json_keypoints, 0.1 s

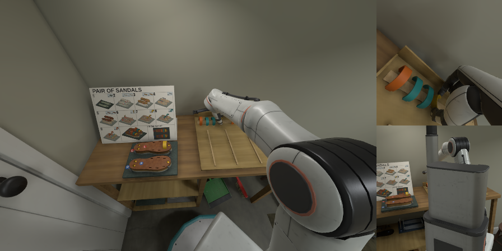R 564 455 833, 23 -25 -94, 83 56 6, 15, tips 21 48 175, 21 107 178, 9 62 95, -14 57 85, -30 58 77. Base. Head 43 46. Camera 0 213 1386, 51 47 -72, 68 -73 0
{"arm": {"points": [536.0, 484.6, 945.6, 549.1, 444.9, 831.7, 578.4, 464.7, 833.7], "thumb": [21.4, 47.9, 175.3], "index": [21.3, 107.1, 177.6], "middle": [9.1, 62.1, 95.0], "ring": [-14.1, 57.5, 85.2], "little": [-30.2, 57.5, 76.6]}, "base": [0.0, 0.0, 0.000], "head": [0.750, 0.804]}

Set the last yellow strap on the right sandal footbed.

{"arm": {"points": [536.4, 484.1, 947.5, 555.9, 448.7, 834.1, 572.6, 460.0, 835.2], "thumb": [23.3, 62.8, 171.2], "index": [22.6, 93.2, 175.7], "middle": [9.1, 62.1, 91.0], "ring": [-14.2, 58.5, 81.2], "little": [-30.2, 58.5, 73.6]}, "base": [0.0, 0.1, 0.000]}
